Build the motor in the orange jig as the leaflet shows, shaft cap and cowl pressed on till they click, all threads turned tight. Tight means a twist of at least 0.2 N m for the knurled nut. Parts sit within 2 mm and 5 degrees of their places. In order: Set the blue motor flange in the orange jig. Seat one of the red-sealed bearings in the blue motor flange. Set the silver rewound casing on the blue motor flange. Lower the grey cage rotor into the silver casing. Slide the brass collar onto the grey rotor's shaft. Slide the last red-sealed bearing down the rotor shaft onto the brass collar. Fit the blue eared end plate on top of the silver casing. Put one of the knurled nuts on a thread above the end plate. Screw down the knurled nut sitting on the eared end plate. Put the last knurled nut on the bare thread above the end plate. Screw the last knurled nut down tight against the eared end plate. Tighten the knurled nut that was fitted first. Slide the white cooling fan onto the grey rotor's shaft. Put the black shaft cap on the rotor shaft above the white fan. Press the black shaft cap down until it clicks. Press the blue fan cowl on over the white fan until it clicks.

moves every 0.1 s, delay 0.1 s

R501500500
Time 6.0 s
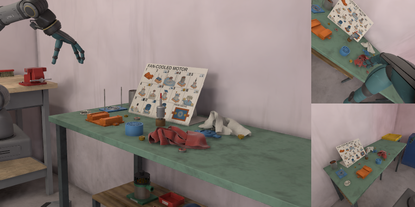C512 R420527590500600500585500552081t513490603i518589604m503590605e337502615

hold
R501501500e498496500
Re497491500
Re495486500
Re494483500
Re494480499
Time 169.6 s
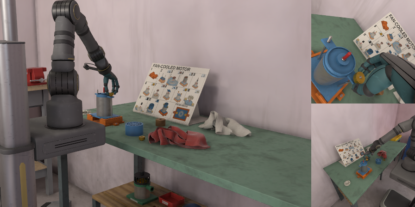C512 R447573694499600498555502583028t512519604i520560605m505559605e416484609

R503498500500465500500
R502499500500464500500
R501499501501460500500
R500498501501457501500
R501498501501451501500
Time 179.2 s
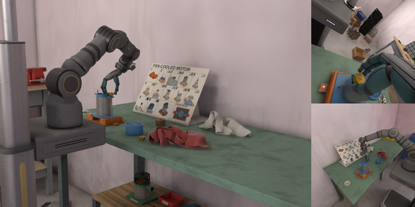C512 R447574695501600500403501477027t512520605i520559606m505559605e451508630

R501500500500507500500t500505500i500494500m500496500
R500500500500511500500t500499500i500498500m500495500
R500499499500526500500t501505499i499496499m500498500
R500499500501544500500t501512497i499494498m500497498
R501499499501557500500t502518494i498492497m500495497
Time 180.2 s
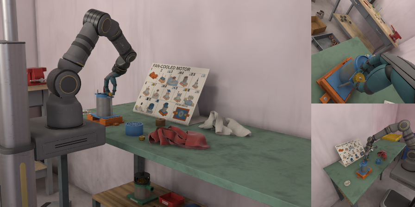C512 R447574695501600499432502573017t512524604i520553605m505554605e442491613

R501499499501556500500
R501500499501548500500
R501500499500541499500
R501500499500538499500
R501499500500535499500
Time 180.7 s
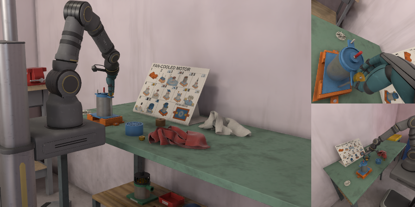C512 R447574694499600498506502600017t512525604i520554606m505555605e427484607

R501499500500533500500
R501500500500533500500e479500506
R501500499500537499500
R501499500500544498500
R502499500500551498500
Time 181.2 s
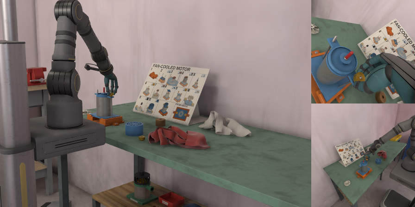C512 R447574695497600499555502584017t512525604i520554606m505555605e418483608

R502499500499558498500
R502499500499562498500e477516537
R502499499499564498500
R502499499499564498500
R502499499499564499500
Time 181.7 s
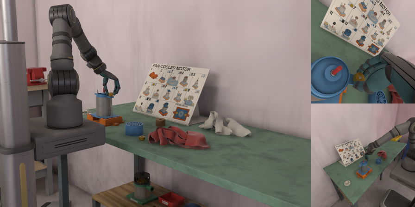C512 R447574695498600500599502515017t513524605i520554606m505554605e409488620

R501499499500564499500
R501499499500564499500
R501499499500558500500
R501499499499539500500
hold
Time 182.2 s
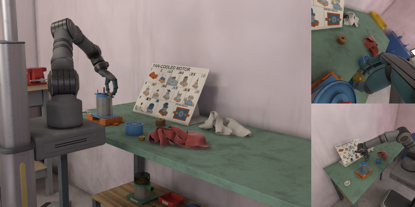C512 R447574695500600501570501429017t513524605i520553606m505554605e408502639

hold
hold
hold
R501499499500497500500t502511497i499493498m500496498
R501499499500491500500t500503500i500498500m500499500
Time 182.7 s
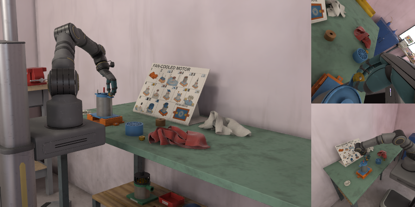C512 R447574695500600500557500418017t513524605i520553606m505554605e409505642

R501499499501473500500t500499500i500501500m500501500
R501499499501455500500t500499500i500502500m500502500
R501499499500441500500t500499500i500502500m500502500
R500499499499436500500t499498500i500503500m500503500
R500499499499434500500t499497499i500506499m500504500
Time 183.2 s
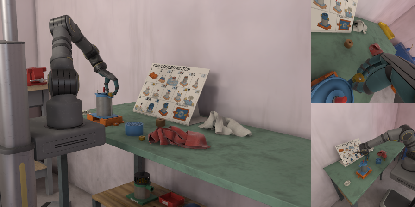C512 R447574695499600501591501459023t513520605i521556606m505556605e407497634

R500500499500434500500t499497499i499504499m500503500
R500500500500435501500t500499500
R499500500500436501500
R500499500500441500500t500501500
R500500499500447500500
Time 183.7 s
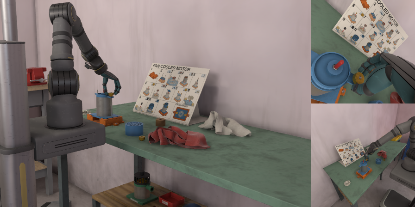C512 R447574695499600499586502552029t513518605i520560605m505560605e412486615

R500500499500452501500
R501499500501458501500
R502498500501463500500e522499491
R503498500501466500500
R502499500500464500500
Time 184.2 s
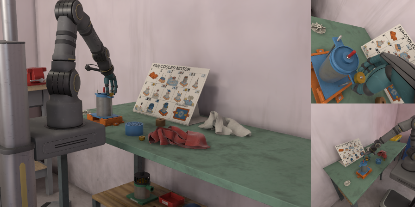C512 R447574694499600498537502593028t513519605i520560605m505560605e419483608

R502499501501460500500
R501498502501457501500
R501498501502452501500
R500498501501445501500
R501499500501439501500
